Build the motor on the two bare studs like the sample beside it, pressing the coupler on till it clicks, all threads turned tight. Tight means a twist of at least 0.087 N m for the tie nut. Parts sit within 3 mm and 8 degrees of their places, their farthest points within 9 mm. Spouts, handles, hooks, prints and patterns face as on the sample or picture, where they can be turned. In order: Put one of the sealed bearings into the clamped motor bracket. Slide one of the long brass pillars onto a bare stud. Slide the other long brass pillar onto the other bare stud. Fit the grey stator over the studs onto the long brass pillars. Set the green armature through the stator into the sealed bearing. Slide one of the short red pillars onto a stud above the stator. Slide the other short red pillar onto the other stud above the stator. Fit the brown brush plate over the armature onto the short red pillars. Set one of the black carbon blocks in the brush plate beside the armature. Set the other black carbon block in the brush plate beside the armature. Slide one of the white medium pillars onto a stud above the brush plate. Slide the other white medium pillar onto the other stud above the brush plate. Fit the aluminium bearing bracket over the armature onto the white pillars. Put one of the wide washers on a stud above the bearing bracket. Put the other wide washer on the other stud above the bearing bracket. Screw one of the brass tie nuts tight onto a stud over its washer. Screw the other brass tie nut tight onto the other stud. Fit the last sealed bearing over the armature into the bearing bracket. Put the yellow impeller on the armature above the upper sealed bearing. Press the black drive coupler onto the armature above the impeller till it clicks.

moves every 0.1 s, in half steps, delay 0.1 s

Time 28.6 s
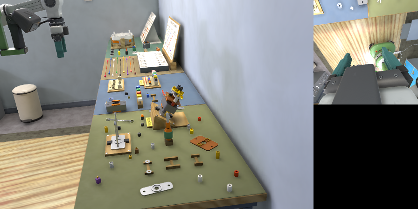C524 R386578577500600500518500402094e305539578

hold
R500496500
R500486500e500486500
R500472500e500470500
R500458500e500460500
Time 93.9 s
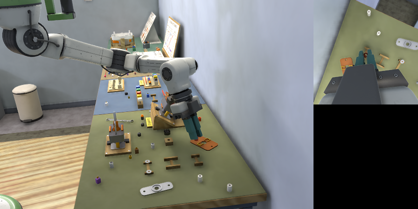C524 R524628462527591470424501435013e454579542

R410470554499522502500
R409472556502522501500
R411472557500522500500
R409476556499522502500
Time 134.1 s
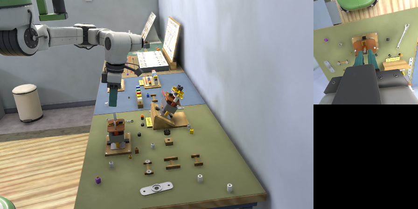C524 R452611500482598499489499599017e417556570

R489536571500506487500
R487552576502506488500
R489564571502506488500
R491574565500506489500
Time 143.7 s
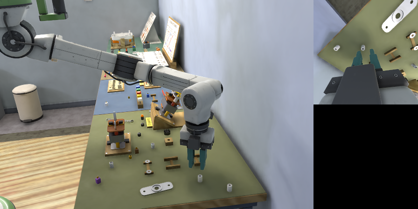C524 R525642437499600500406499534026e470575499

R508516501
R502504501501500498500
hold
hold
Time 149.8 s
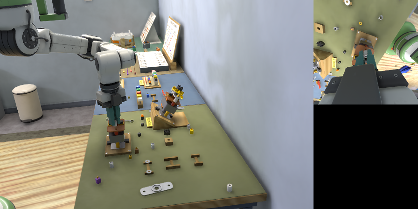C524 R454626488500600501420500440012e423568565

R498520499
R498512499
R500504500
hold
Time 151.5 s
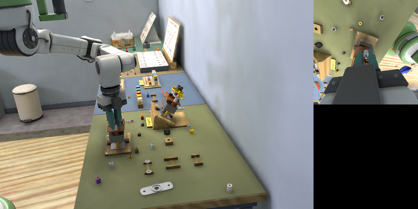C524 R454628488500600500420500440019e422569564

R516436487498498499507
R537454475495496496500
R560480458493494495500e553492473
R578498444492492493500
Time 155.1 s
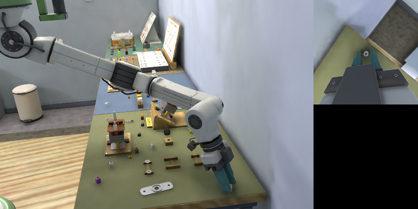C524 R547652425534591477443500418026e468581493

hold
R500500500500498500474
hold
hold
hold
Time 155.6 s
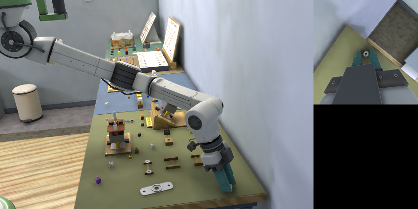C524 R547652425534591477444500417026e468581493

hold
hold
hold
hold
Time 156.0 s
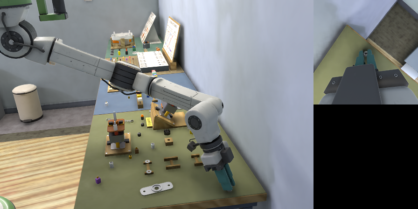C524 R547652425534591477444500417012e468581493

R498492499
R498480499
R494462504500504500500
R486444514500506500500
R468436529500514500500e497480565
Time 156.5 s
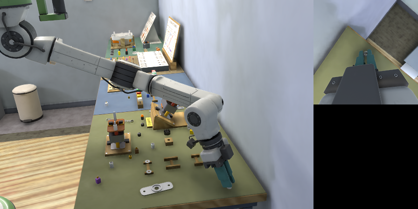C524 R546648425534591477443500418012e468580495

R447444546500522500500e484488590
R431454560502528501500e471498600
R423460565501532503500e460502602
R420462566499534502500e456500597
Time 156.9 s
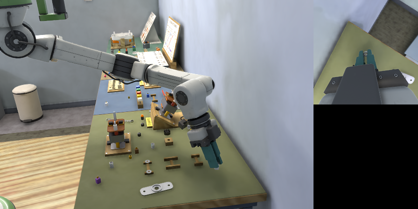C524 R536636434531591473432501427012e465578513

R422462567499534502500
R419466568501534503500
R419466568501534503500
R419468568499534502500
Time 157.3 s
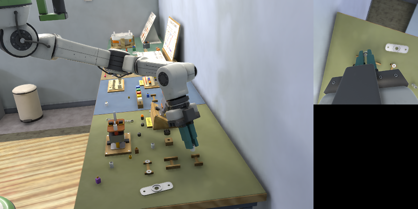C524 R519628448523591466416501446012e455578533

R419470570499534502500e439492573
R419472570500534500500e436488570
R419472570500534500500
R416474571501536503500
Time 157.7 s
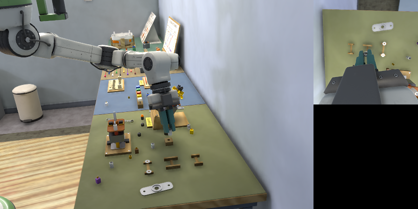C524 R502621463514591462405501468012e441577549

R418476572501536503500
R418478572499534502500
R416480571499534502500e421488547
R415482573499536502500e420484543
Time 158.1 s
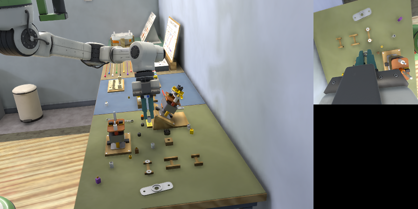C524 R484616479504591460400501492012e425575560

R417484574499536502500
R417486574500536500500
R417488574502536501500
R421492569501532503500
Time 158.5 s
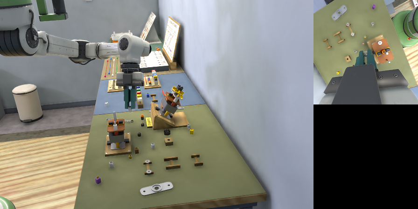C524 R467613494493591460402501518012e407573569

R433500560499528502500e428486516
R452510544500520500500
R475520523500512500500
R491520507
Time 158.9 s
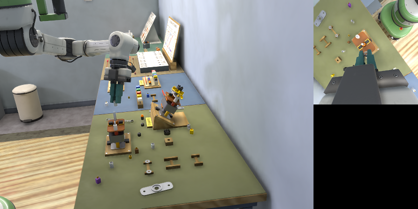C524 R452613507485591462407501537012e392571572

hold
hold
hold
R502510501
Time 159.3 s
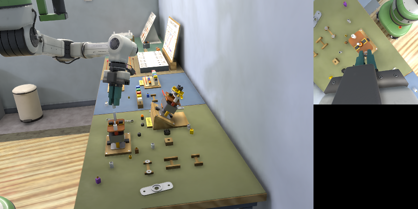C524 R451615508484591463408500539012e390572572

R502518501
R500522500
R500520500
R500520500
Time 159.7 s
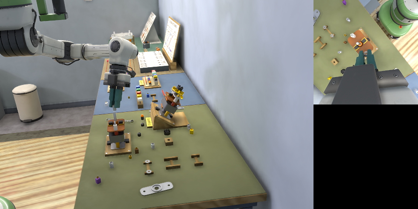C524 R451618508484591463408500539012e390574571

R500518500
R500518500
R499520502
R500524500
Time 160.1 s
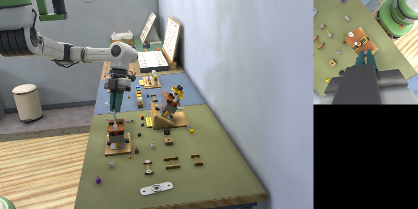C524 R451623508484591463408500539012e389576571

R500526500
R500522500
R500516500
R500508500
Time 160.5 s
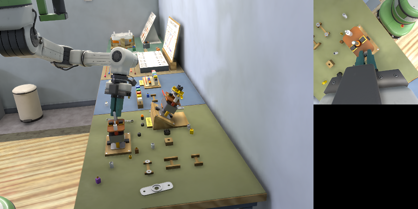C524 R451628508484591463408500539012e388579569

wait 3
R500500500500500500510
R500500500500500500507
hold
hold
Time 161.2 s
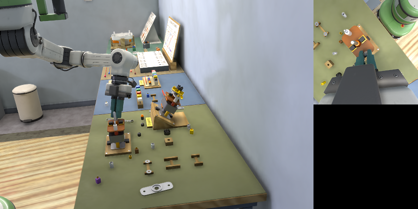C524 R451629508484591462408500539012e388579569

hold
hold
R501492498
R501480498
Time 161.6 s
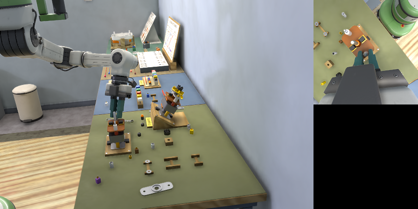C524 R451629508484591462408500539019e388579569

R499460497
R499438497e515464512
R507432486502506501528e536458513
R518442464505512498500e564462507
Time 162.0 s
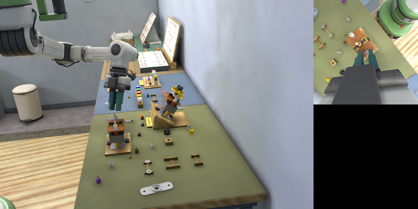C524 R452619508484592463408500540019e390575571

R529460438508520496500
R538476420510526495500
R544496410511528493500
R547510409512528492500
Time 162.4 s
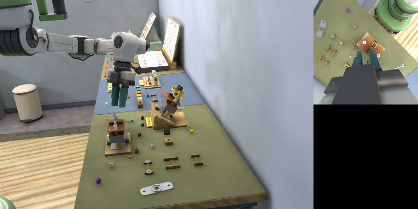C524 R459611493482594472416500554029e409568570

R547522409510528489500e621492443
R546532410510528489500e612494435
R545540414510528491500e602502427
R545544414508528490500e591506421
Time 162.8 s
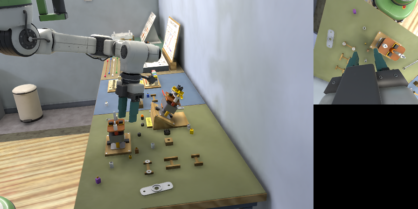C524 R468617474483597484429500571047e436567557

R545546414509526488500e581510419
R544548416509526488500e574508414
R544550416506526489500e566506414
R543550418505526487500
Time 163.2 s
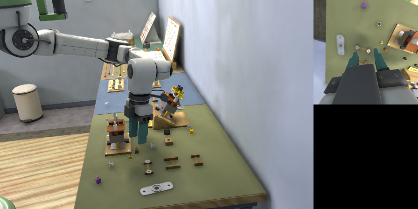C524 R478627455488599493445499584047e454568539

R543552418505526487500
R543554418505526487500
R540554425504524489500
R534554436503520491500
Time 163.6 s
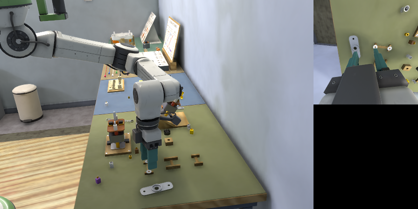C524 R487639437496600499462500593047e465571519

R525550456503514492500
R513538477
R505522493499502497500
hold
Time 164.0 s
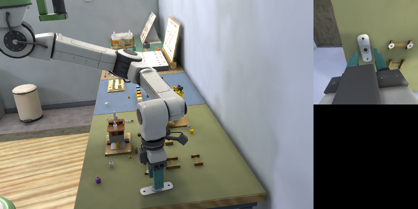C524 R491649429500600501470499595047e468574507

R499502502
hold
hold
hold
R500508500
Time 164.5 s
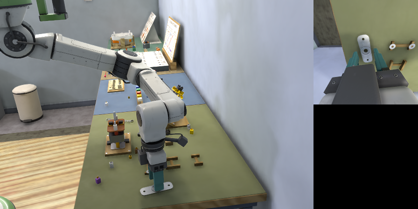C524 R491649429500600500471500596047e468575507

R500518500e499504497
R500524500e500504496
R500522500
R500514500
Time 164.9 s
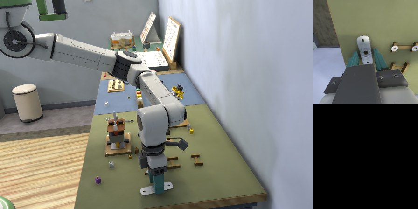C524 R491653429500600500471500596047e468576506

hold
hold
R500498500500500500460
R500498500500500500460
R500498500500500500460
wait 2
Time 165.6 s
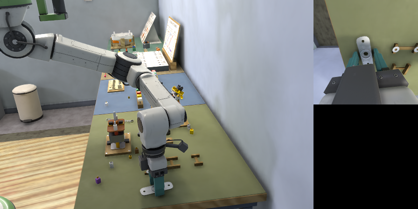C524 R492654429500600500471500596047e467577506

R498500499500500500461
hold
hold
R500498500
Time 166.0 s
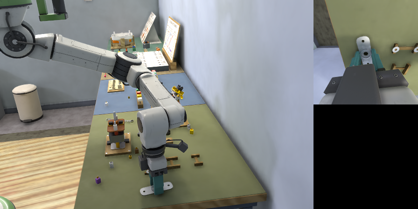C524 R491654429500600500471500596034e467577506

R500488500
R499474502
R494452511500494500500
R488436521500488500500
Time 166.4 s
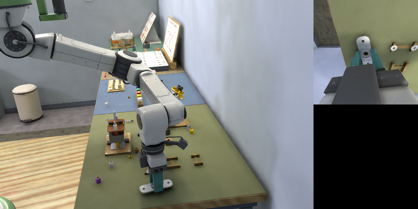C524 R491651430500600500470500595034e468576507

R478436537500478500500
R470446553500468500500
R466452562500464500500e479482567
R464456561500464500500
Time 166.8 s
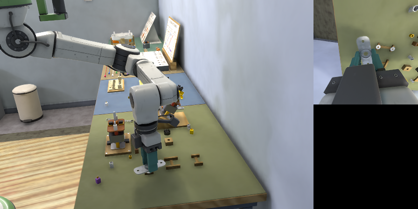C524 R485637441501600500450501587034e465570521

R464460561501464503500
R464460561501464503500
R464462561500464500500
R464464561500464500500
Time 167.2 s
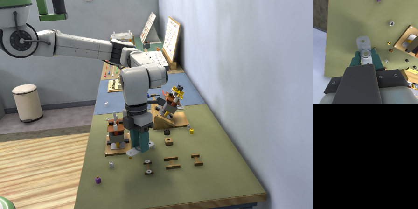C524 R479629452500600500431500572034e460569531

R464464561500464500500
R464466561499464502500e456488556
R464468563501466503500e454486555
R464470561502466501500e452486555
